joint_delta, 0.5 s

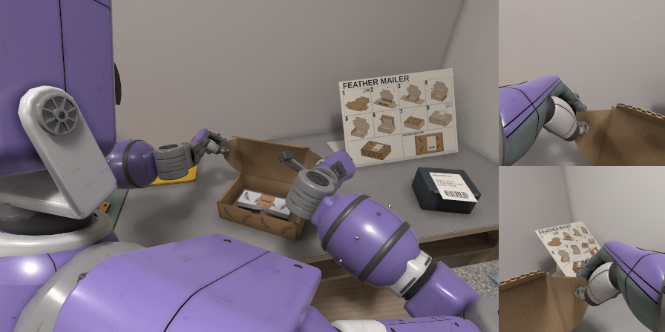R joints 81 52 -60 126 -1 -76 123, 601 -160 168, 68 38 -62, 67 -68 31, 0, tips 14 41 123, 23 55 125, 6 57 126, -10 43 56. L joints 92 48 -73 126 -1 -83 130, 598 129 167, 68 -37 -63, -66 -69 -31, 0, tips 14 -40 123, 23 -54 124, 6 -57 126, -10 -42 57. Torso joints 333. Base. Camera 45 -249 558, 72 40 -57, 43 -90 -7

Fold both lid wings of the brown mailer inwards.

R522363532478547244568500t503510497i499496498m499490495r500501499 L507371553462588274580499t503493498i499504499m500510496r500499499
